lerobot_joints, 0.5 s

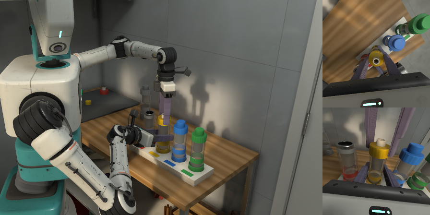R joints 37 12 -78 113 -21 -65 -118, 474 132 946, 81 49 -31, 52 -86 0, 51. L joints 102 32 -92 97 -80 94 66, 464 126 1026, 1 1 -100, 2 -100 -1, 56. Torso joints 380. Camera 187 -981 1547, 21 90 -38, 98 -22 4
{"right_j1.pos": 36.7, "right_j2.pos": 12.1, "right_j3.pos": -77.7, "right_j4.pos": 112.7, "right_j5.pos": -20.8, "right_j6.pos": -64.9, "right_j7.pos": -117.9, "right_grip.pos": 40, "left_j1.pos": 102.2, "left_j2.pos": 31.8, "left_j3.pos": -91.6, "left_j4.pos": 96.5, "left_j5.pos": -79.6, "left_j6.pos": 93.8, "left_j7.pos": 66.2, "left_grip.pos": 44, "t1.pos": 380.4}

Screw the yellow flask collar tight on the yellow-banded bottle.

{"right_j1.pos": 36.8, "right_j2.pos": 12.1, "right_j3.pos": -77.7, "right_j4.pos": 112.7, "right_j5.pos": -20.9, "right_j6.pos": -64.8, "right_j7.pos": -117.9, "right_grip.pos": 30, "left_j1.pos": 100.1, "left_j2.pos": 31.9, "left_j3.pos": -88.8, "left_j4.pos": 96.4, "left_j5.pos": -80.7, "left_j6.pos": 95.6, "left_j7.pos": 5.8, "left_grip.pos": 34, "t1.pos": 379.8}
